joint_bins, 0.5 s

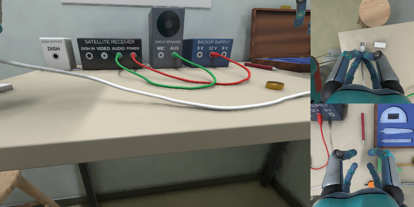R joints 130 97 -108 121 -86 65 0, 492 -356 107, 45 3 -89, -57 -76 -32, 38, tips 0 -26 123, 26 0 123, 0 26 123, -26 0 123. L joints 146 50 -113 130 -59 81 130, 330 203 72, 2 46 -89, 74 59 33, 3, tips 0 7 121, 7 0 121, 0 -10 122, -10 0 122. Torso joints 210. Base. Head -3 23. Camera 173 -5 70, 92 -5 -39, -5 -100 0

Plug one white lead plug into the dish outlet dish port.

128 128 128 128 128 128 128 78 128 128 128 128 128 128 128 128 128 128 128 128 132 152 136 123 85 140 27 0 128 124 125 123 128 124 128 133 125 133 128 125 128 128 128 128 128 128
